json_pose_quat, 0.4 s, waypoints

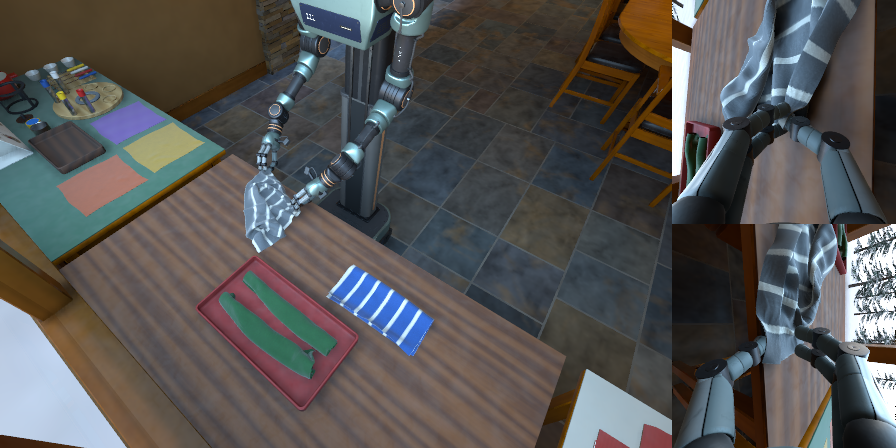R 363 -146 813, 77 35 -53, 57 0 82, 28, tips 0 -25 147, 12 20 146, -12 19 146. L 439 85 817, 56 -48 -67, -77 0 -64, 0, tips 0 4 145, 12 -1 146, -12 -1 146. Base. Camera 983 690 1724, -49 -38 -78, -61 79 0
{"right": {"position": [0.363, -0.146, 0.813], "rotation": [0.213, 0.557, 0.674, 0.435], "gripper": 0.028, "thumb": [0.000, -0.025, 0.147], "index": [0.012, 0.020, 0.146], "middle": [-0.012, 0.019, 0.146]}, "left": {"position": [0.439, 0.085, 0.817], "rotation": [0.071, -0.584, 0.704, -0.397], "gripper": 0.000, "thumb": [0.000, 0.004, 0.145], "index": [0.012, -0.001, 0.146], "middle": [-0.012, -0.001, 0.146]}, "base": [0.000, 0.000, 0.000]}

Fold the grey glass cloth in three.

{"right": {"position": [0.362, -0.146, 0.816], "rotation": [0.215, 0.554, 0.672, 0.442], "gripper": 0.022, "thumb": [0.000, -0.020, 0.145], "middle": [-0.012, 0.020, 0.146]}, "left": {"position": [0.440, 0.085, 0.817], "rotation": [0.070, -0.584, 0.704, -0.397], "thumb": [0.000, -0.017, 0.133], "index": [0.012, 0.015, 0.138], "middle": [-0.012, 0.014, 0.138]}, "base": [0.000, 0.001, 0.000]}
